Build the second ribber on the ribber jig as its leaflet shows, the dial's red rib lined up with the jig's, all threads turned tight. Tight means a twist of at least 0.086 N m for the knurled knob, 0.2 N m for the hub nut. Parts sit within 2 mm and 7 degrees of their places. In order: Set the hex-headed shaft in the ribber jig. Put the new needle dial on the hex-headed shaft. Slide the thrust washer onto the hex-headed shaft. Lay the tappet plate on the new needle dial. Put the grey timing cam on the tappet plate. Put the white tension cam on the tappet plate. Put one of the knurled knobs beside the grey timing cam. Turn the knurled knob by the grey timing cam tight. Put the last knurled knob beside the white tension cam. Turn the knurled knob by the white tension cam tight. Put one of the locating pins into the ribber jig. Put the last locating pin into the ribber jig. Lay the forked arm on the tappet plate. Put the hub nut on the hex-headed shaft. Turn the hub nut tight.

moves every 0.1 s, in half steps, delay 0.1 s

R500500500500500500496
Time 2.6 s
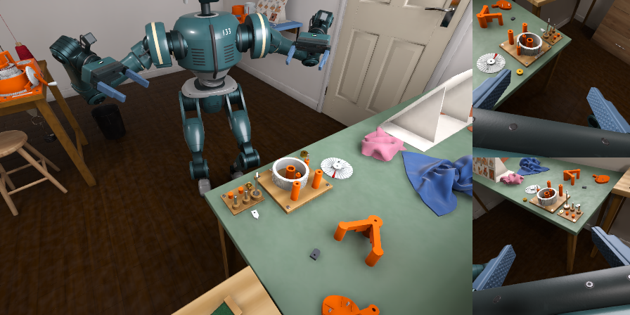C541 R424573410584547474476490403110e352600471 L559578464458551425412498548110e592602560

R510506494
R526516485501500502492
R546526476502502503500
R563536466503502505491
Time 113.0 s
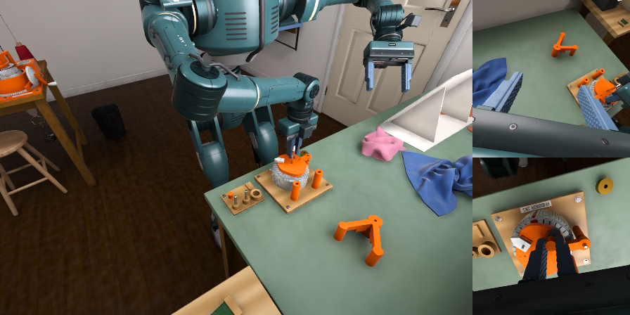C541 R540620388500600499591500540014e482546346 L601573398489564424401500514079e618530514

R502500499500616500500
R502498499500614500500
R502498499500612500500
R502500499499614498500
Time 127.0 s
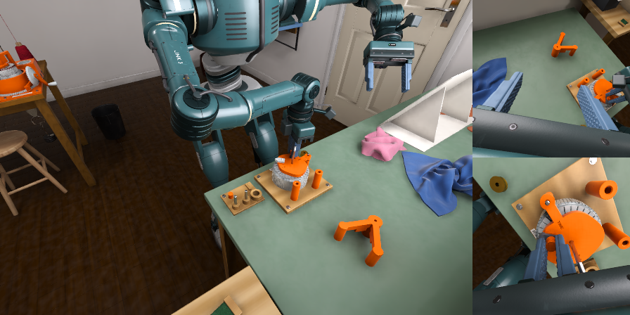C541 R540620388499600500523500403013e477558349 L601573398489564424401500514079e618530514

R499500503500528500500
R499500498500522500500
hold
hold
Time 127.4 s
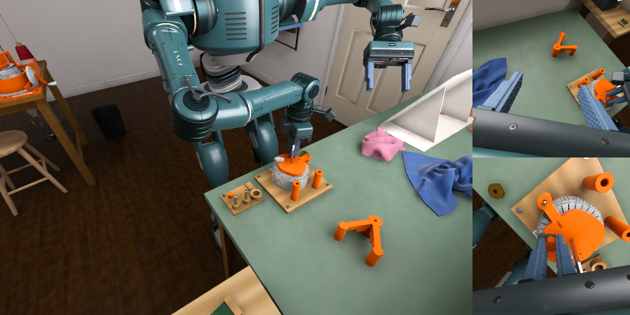C541 R540620388500600500511500401013e477559349 L601573398489564424401500514079e618530514

R501500497500502500510
R501500497500500500508
hold
hold
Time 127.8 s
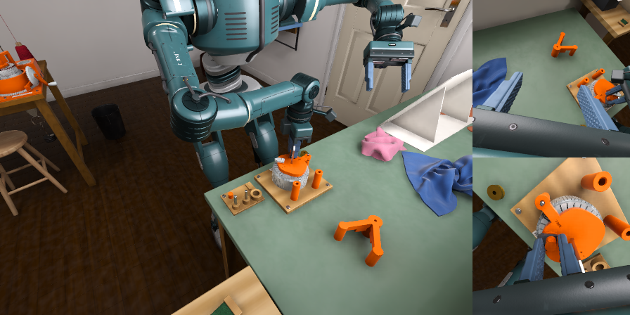C541 R540620388500600500510500400023e477559349 L601573398489564424401500514079e618530514

hold
hold
R498478501
R498452501
R497434499
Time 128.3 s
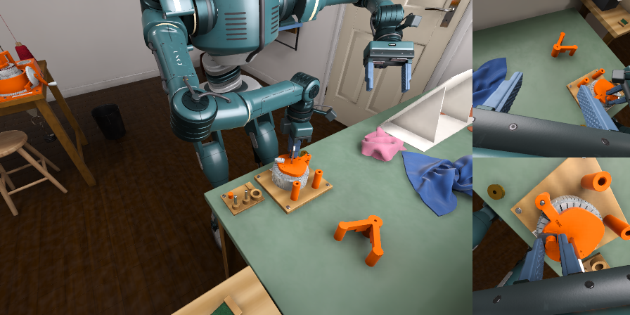C541 R540618388500600500510500400021e477558349 L601573398489564424401500514079e618530514

R493428495500498500500
R463440480500494500500
R430466462500488500503
R413508453500486500500
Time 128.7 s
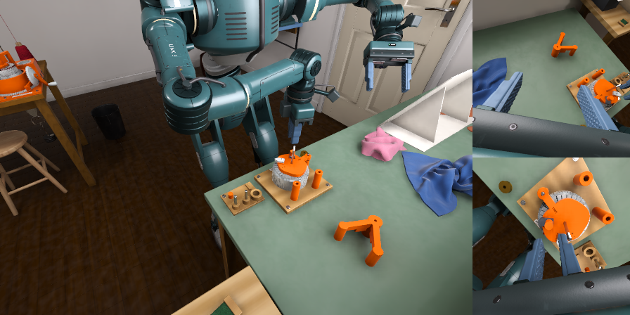C541 R537604386500600500512500401021e474551345 L601573398489564424401500514079e618530514

R412542451501486502500
R413560453501486502500
R413562453500486500500
R410562452500488500500
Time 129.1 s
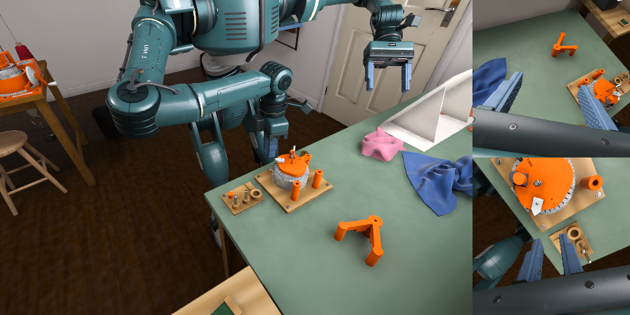C541 R518610376500600500522500403024e451551342 L601573398489564424401500514079e618530514

R414560455500488500503
R423564459500488500500
R433566464500490500500
R453556474500492500500
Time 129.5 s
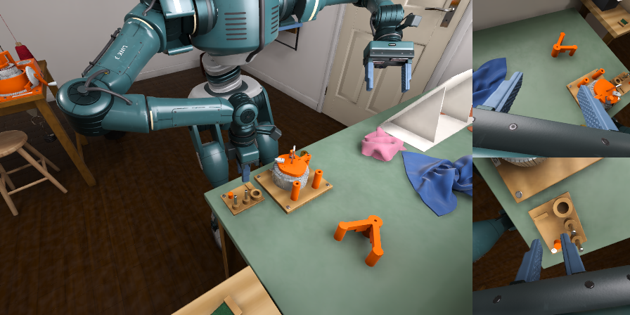C541 R501622367500600500530500405027e429551346 L601573398489564424401500514079e618530514

R469542483
R488522491
hold
hold
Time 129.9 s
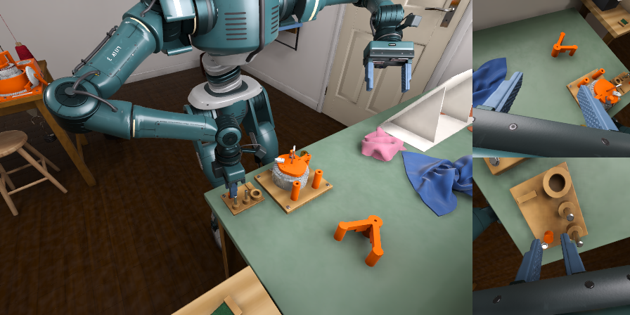C541 R491633362500600500535500406027e423552349 L601573398489564424401500514079e618530514

hold
hold
R496514505497500499497
R493530508
R495532507
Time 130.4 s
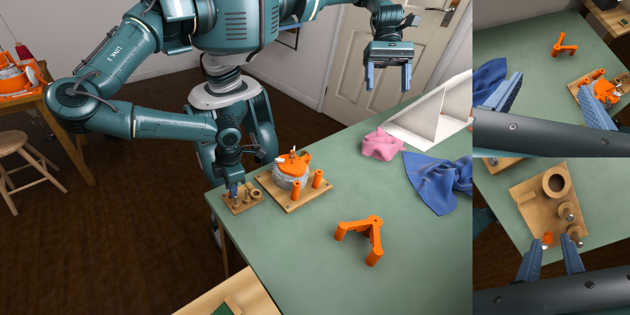C541 R491634362500600499535499406024e423553349 L601573398489564424401500514079e618530514

R499524503
R498514501
hold
hold
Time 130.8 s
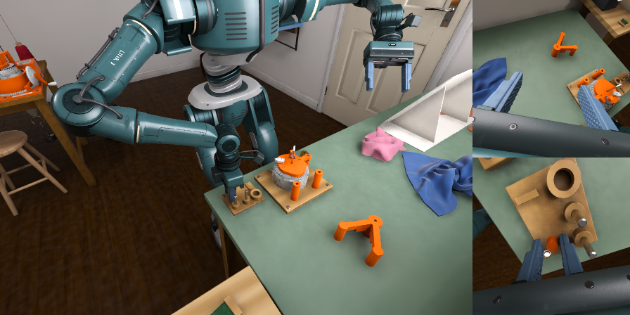C541 R490640363500600499535499406024e423555350 L601573398489564424401500514079e618530514

R500500500500500500476
hold
hold
hold
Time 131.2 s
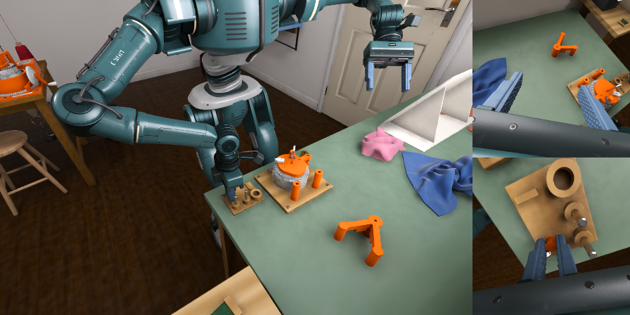C541 R490640363500600499535499406014e423555350 L601573398489564424401500514079e618530514

hold
hold
R505480501500494500500
R509456504500484500500e503476489
R518436508500464500500
